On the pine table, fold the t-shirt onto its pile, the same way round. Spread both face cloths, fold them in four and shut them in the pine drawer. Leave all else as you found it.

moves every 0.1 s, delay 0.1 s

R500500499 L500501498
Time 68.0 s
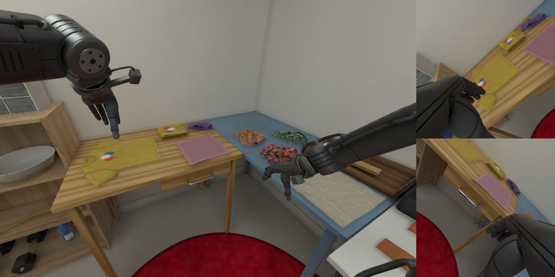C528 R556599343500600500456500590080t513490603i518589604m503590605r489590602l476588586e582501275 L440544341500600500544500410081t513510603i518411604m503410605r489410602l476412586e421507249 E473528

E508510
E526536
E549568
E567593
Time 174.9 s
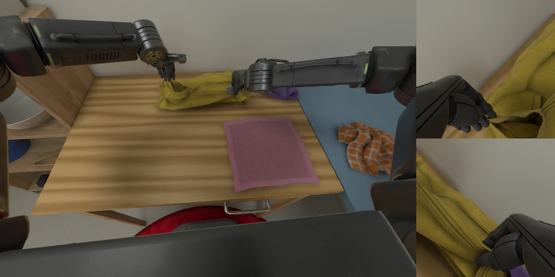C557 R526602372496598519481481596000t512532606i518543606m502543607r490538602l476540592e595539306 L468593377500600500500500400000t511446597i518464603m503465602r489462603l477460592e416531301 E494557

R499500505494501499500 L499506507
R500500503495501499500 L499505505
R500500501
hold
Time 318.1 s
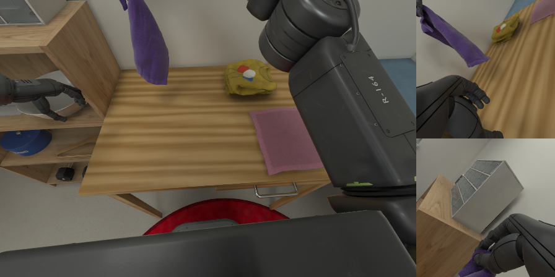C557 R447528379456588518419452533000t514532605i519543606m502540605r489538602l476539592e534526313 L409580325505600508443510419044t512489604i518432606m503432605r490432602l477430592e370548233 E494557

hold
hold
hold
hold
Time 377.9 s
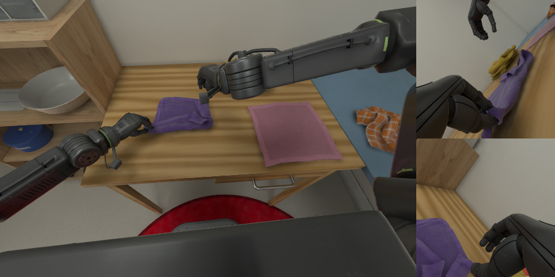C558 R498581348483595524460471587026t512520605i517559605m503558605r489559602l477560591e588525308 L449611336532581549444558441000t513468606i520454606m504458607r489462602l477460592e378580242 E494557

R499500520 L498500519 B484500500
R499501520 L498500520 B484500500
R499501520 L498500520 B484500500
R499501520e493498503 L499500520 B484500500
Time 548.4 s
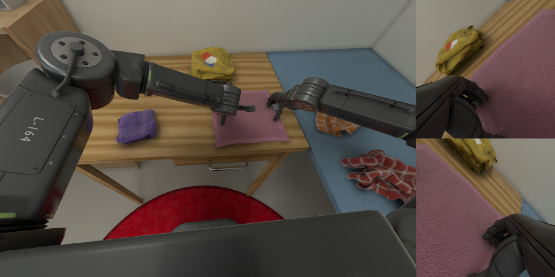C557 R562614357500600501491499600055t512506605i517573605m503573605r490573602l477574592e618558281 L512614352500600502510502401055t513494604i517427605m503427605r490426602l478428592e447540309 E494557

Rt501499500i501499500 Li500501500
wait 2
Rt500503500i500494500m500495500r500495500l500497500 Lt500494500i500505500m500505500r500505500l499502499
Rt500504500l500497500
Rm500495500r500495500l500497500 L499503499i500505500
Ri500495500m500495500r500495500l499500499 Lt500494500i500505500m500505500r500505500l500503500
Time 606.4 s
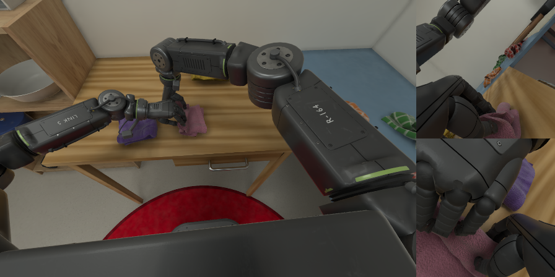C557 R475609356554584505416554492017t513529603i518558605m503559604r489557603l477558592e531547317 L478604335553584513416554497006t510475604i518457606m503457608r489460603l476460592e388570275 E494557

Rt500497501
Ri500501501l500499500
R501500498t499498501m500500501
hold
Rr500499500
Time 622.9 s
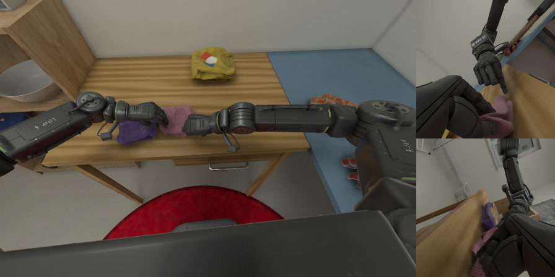C557 R485610328466586538406470484000t518537568i515540604m505537563r491533555l481532551e593568304 L462606334551585513415552497006t510475604i518457606m503457608r489460603l476460592e382568268 E494557

R485501498
R489502499501501500500
R494503500
R497505502
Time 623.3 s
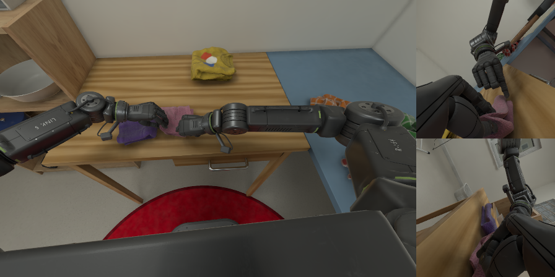C557 R479611328466586538406470484000t518537568i515540604m505537563r491533555l481532551e589571306 L462606334552585513415552497006t510475604i518457606m503457608r489460603l476460592e382568268 E494557

R499506502
R500506501
hold
hold
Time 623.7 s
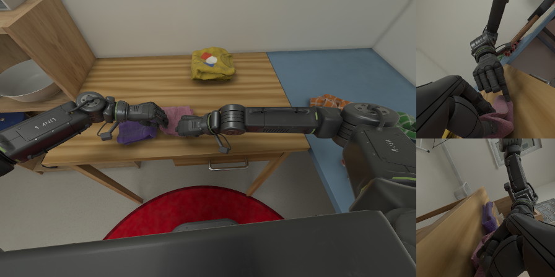C557 R479612329466586538406470484000t518537568i515540604m505537563r491533555l481532551e588572306 L462606334552585513415552497006t510475604i518457606m503457608r489460603l476460592e382568268 E494557

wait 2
R501501500
R501502500
R500503501
hold
R500503500
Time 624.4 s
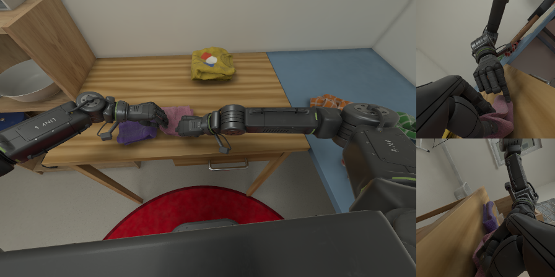C557 R479613329466586538406470484000t518537568i515540604m505537563r491533555l481532551e588572306 L462606334552585513415552497006t510475604i518457606m503457608r489460603l476460592e382568268 E494557

hold
R501502500
R501502500
hold
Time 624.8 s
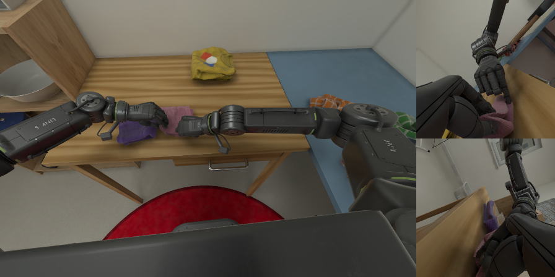C557 R479613330466586538406470484000t518537568i515540604m505537563r491533555l481532551e588572306 L462606334552585513415552497006t510475604i518457606m503457608r489460603l476460592e382568268 E494557

hold
hold
hold
R500502500
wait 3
R501502500
hold
Ri500501500
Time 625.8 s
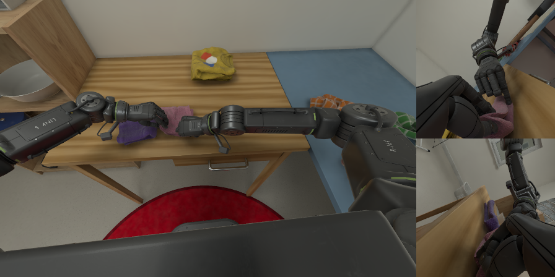C557 R479614330466586538406470484000t518537568i515540604m505537563r491533555l481532551e588573306 L462606334552585513415552497006t510475604i518457606m503457608r489460603l476460592e382568268 E494557

R500502500
Ri500501500
Ri500502501
hold
Ri499503501
hold
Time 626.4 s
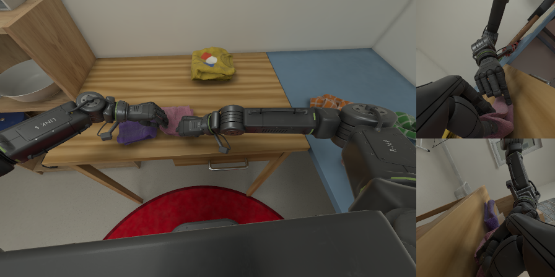C557 R479614330466586538406470484000t518537568i515540604m505537563r491533555l481532551e588573306 L462606334552585513415552497006t510475604i518457606m503457608r489460603l476460592e382568268 E494557

hold
Ri500501500
hold
hold
R501502499i500499500
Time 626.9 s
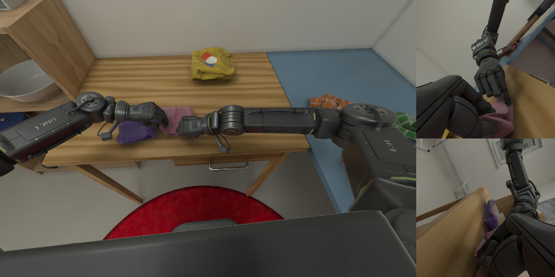C557 R479614330466586538406470484000t518537568i514542605m505537563r491533555l481532551e588573306 L462606334552585513415552497006t510475604i518457606m503457608r489460603l476460592e382568268 E494557

R502502500i500497499
R504502500i500498499
R505502500i500499500
R506502500i500498500
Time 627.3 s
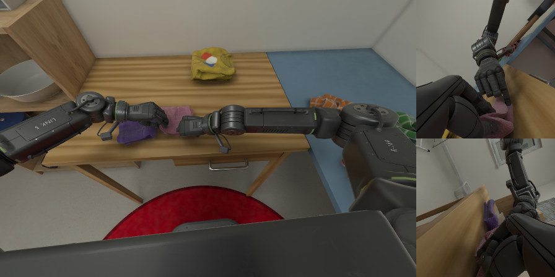C557 R479614330466586538406470484000t518537568i514541605m505537563r491533555l481532551e588572306 L462606334552585513415552497006t510475604i518457606m503457608r489460603l476460592e382568268 E494557

R507502500
R507502501
R507502501i500497499
R507502500i500499500
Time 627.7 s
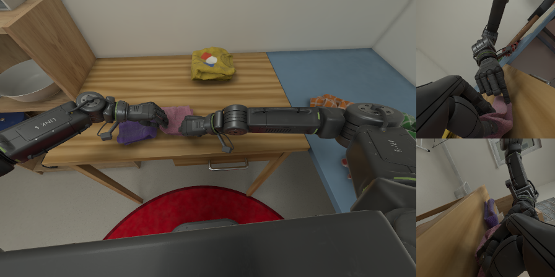C557 R481614331466586538406470484000t518537568i514540605m505537563r491533555l481532551e590572306 L462606334552585513415552497006t510475604i518457606m503457608r489460603l476460592e382568268 E494557

R507502500i500499500
R507502500i500498499
R507502501i501496499
R507501501
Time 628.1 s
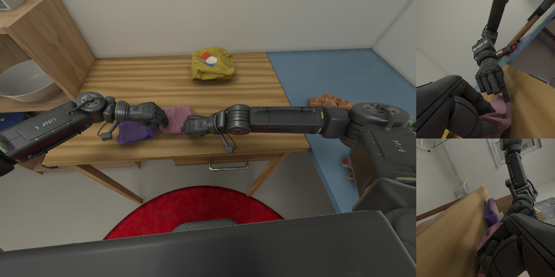C557 R483614331466586538406470484000t518537568i514541605m505537563r491533555l481532551e591570305 L462606334552585513415552497006t510475604i518457606m503457608r489460603l476460592e382568268 E494557

R507501501
R507502500i500497499
R506502500
hold
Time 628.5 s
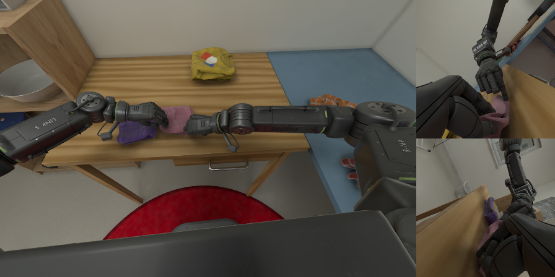C557 R485614332466586538406470484000t518537568i514541605m505537563r491533555l481532551e593569304 L462606334552585513415552497006t510475604i518457606m503457608r489460603l476460592e382568268 E494557

R503502500
hold
hold
hold
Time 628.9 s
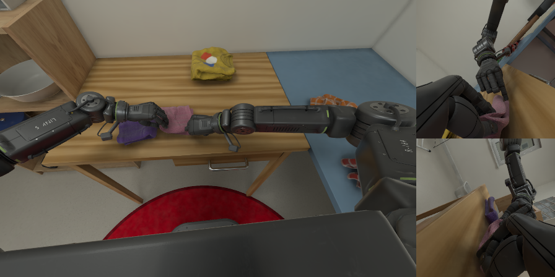C557 R486614332466586538406470484000t518537568i514540605m505537563r491533555l481532551e594569304 L462606334552585513415552497006t510475604i518457606m503457608r489460603l476460592e382568268 E494557

R500501499
Ri500501500
hold
R500498499
R500496499
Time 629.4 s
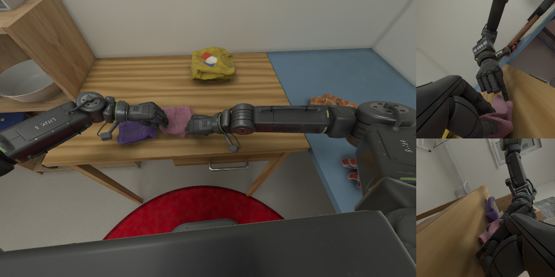C557 R486615332466586538406470484000t518537568i515538604m505537563r491533555l481532551e594569304 L462606334551585513415552497006t510475604i518457606m503457608r489460603l476460592e382568268 E494557

R500494498i500501500
R499493498499499501500
R498492497i499502501
R497492498
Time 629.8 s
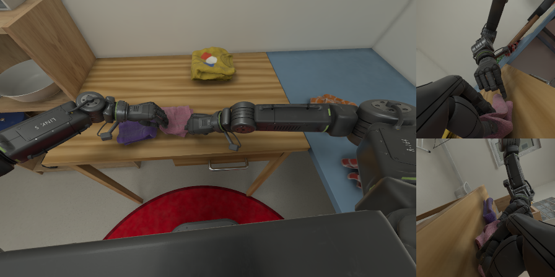C557 R486612331466586538406469484000t518537568i515538604m505537563r491533555l481532551e594568304 L462606334551585513415552497006t510475604i518457606m503457608r489460603l476460592e382568268 E494557

R494494497i500501501
R491495498i500501500
R488497497i500501500
R487498497
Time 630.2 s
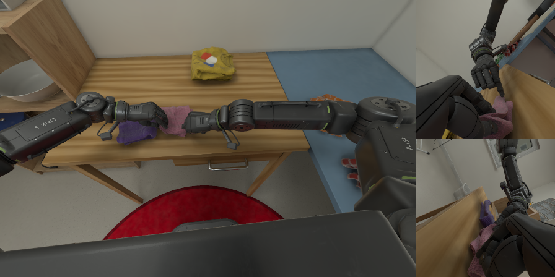C557 R484610331465586537406469484000t518537568i515539604m505537563r491533555l481532551e593567305 L462606334551585513415552497006t510475604i518457606m503457608r489460603l476460592e382568268 E494557

R487499497
R487500498
R489504498
R491508499
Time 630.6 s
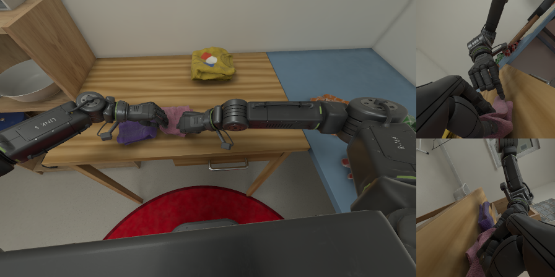C557 R480610330465586537406469484000t518537568i515540604m505537563r491533555l481532551e589569307 L462606334551585513415552497006t510475604i518457606m503457608r489460603l476460592e382568268 E494557

R494509499
R497509500
R499508499
R500507499
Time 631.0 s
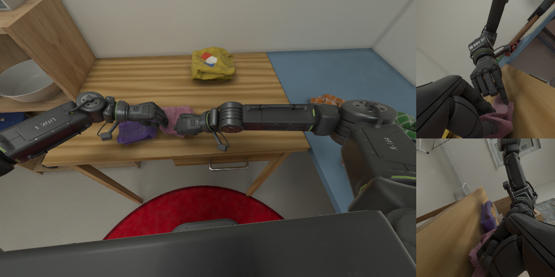C557 R478612331465586537406469484000t518537568i515540604m505537563r491533555l481532551e587571307 L462606334551585513415552497006t510475604i518457606m503457608r489460603l476460592e382568268 E494557

hold
hold
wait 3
R501502500i500499500
hold
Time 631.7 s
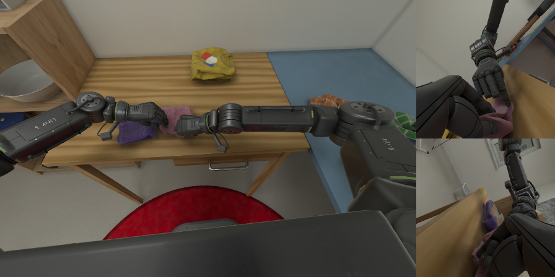C557 R477613331465586537406469484000t518537568i515540604m505537563r491533555l481532551e587572307 L462606334551585513415552497006t510475604i518457606m503457608r489460603l476460592e382568268 E494557

hold
R500502500
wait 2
L501501499
Ri500500499 L501502499500500501500
Ri500501500 L502504499
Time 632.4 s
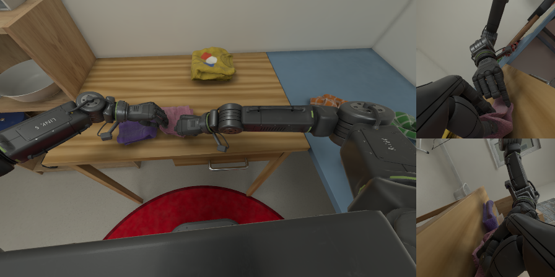C557 R477614331465586537406469484000t518537568i515539604m505537563r491533555l481532551e587572307 L462606334551585513415552497006t510475604i518457606m503457608r489460603l476460592e382568268 E494557

L503505499500500502500
Ri500498499 L504507500500500502500
R501502499i500496499 L504508500500500503500
Ri501495498 L504508500
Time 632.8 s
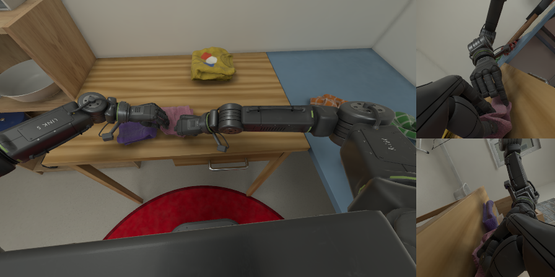C557 R477614331465586537406469484000t518537568i515540604m505537563r491533555l481532551e587572307 L463607334550586513414551497006t510475604i518457606m503457608r489460603l476460592e383569268 E494557

Ri501494498 L503507499500500503500
Ri500497498 L503506499
Ri500499499
L502503499
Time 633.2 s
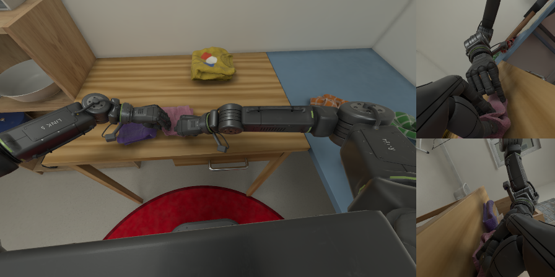C557 R477614331465586537406469484000t518537568i515536603m505537563r491533555l481532551e587572307 L464609334548587513413549497006t510476604i518457606m503457608r489460603l476460592e383569269 E494557

Ri500498499
Ri501497499
Ri501496499
hold
Ri500496498
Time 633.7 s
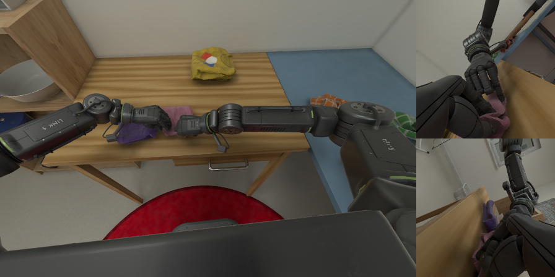C557 R477614331465586537406469484000t518537568i516535602m505537563r491533555l481532551e587572307 L464610334547587513412548497006t510476604i518457606m503457608r489460603l476460592e384569269 E494557

R500502500i500498498
Ri500499499
Ri499502500
R501502500
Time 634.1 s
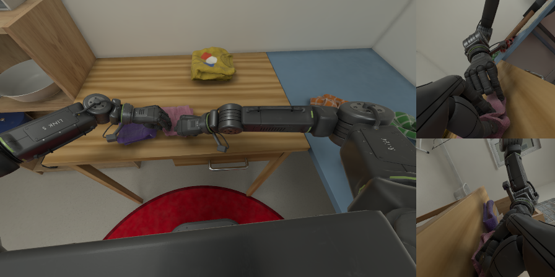C557 R477614331465586537406469484000t518537568i516533601m505537563r491533555l481532551e587572307 L464610334547587513412548497006t510476604i518457606m503457608r489460603l476460592e384569269 E494557

hold
R501503500i500500501
Ri500499500
hold
R502503500i500499499
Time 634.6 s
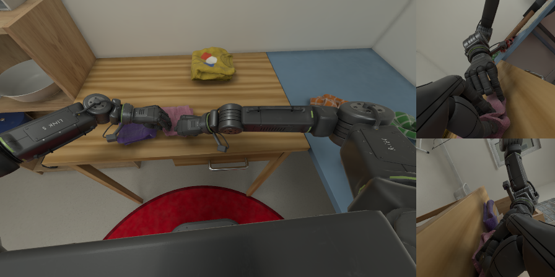C557 R477614331465586537406469484000t518537568i516534602m505537563r491533555l481532551e587572307 L464610334547587513412548497006t510476604i518457606m503457608r489460603l476460592e383569269 E494557

R503503500
R504502500
R505503500i500498499
R506503500i501497499
R507503500i501496498
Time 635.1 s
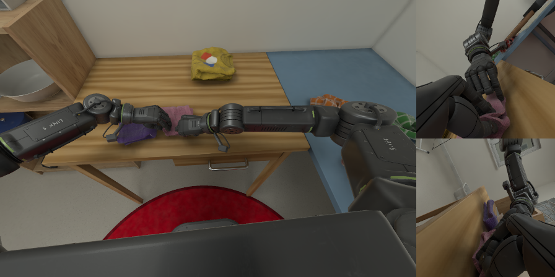C557 R478614331465586537406469484000t518537568i515535602m505537563r491533555l481532551e587572307 L464610334547587513412548497006t510476604i518457606m503457608r489460603l476460592e384569269 E494557

R507502501i501495498
R507503500i500494497
R507503500i500493497
R507503500i501494497
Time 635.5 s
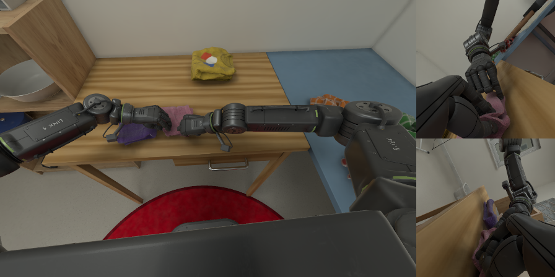C557 R480614331465586537406469484000t518537568i516535602m505537563r491533555l481532551e589571307 L464610334547587513412548497006t510476604i518457606m503457608r489460603l476460592e384569270 E494557

R507503500
R507503500
R507503500
R506503500
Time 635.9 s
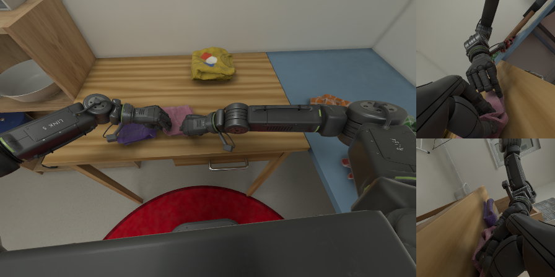C557 R482614332465586537406469484000t518537568i516534602m505537563r491533555l481532551e590570306 L464610334547587513412548497006t510476604i518457606m503457608r489460603l476460592e384569269 E494557

R505503500
R504503499i501496498
hold
hold
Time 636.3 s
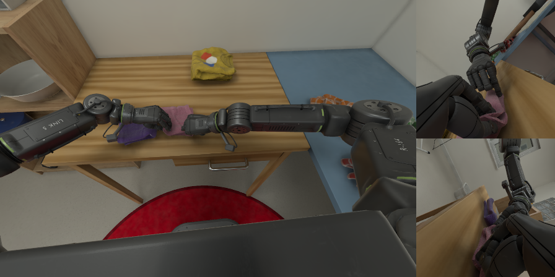C557 R483614332465586537406469484000t518537568i515534602m505537563r491533555l481532551e592569306 L464610334547587513412548497006t510476604i518457606m503457608r489460603l476460592e384569270 E494557

hold
Lm501512494
Lt504481494i499509496m500505496r500496500l499495501
Lt503495498i500494500m500490500r500488501l498487501
Lt502505500i500485501m501484498r499481500l500479500
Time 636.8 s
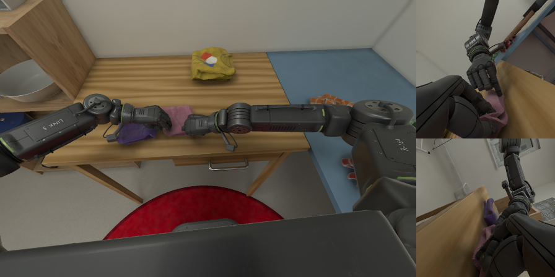C557 R484614332465586537406469484000t518537568i516535602m505537563r491533555l481532551e592569305 L464610334547587513412548497006t510476605i518457606m502457608r489460603l476459592e384569269 E494557

Lt502507500i499483500m501485498r501485499l501485500
Lt502509501i499485498m501489498r501492499l501491499
Lt501505500i499492498m501495499r501495499l501495499
Lt500501500i500499499m500499500
